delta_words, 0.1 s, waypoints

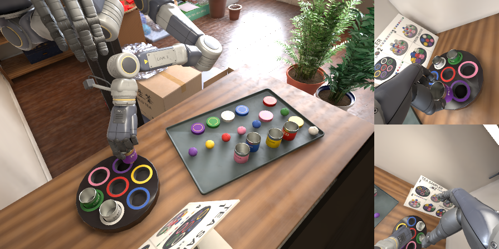R -174 155 363, 0 100 0, 49 0 -87, 96, tips 15 -12 123, 21 106 124, 4 106 125, -13 107 122, -28 104 102. L -220 511 397, 0 100 -3, 11 3 99, 26, tips 15 -18 124, 15 -73 125, 6 -45 63, -10 -42 56, -22 -42 51. Base. Camera 624, -5 73 69, 100 8 0

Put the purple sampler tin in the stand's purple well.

R right 1 tipaway 0 L left 32 down 27 near 1 cw 2 close 15t501489498i502510498m500500500r501501500l501501500 B500500500
